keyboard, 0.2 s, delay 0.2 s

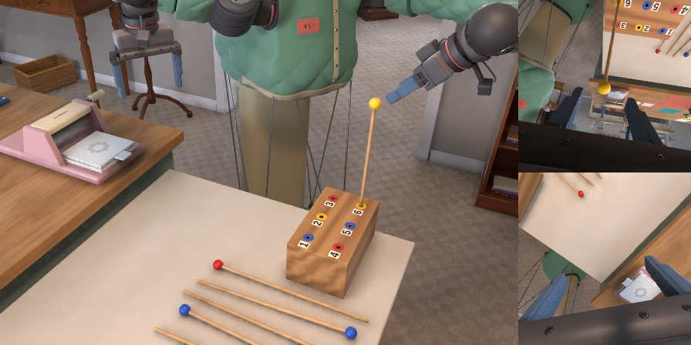R -231 442 968, 0 100 0, -90 0 -44, 110. L 278 431 915, -57 72 39, -57 0 -82, 61. Camera 1635, 0 57 82, 100 1 0

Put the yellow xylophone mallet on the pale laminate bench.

-
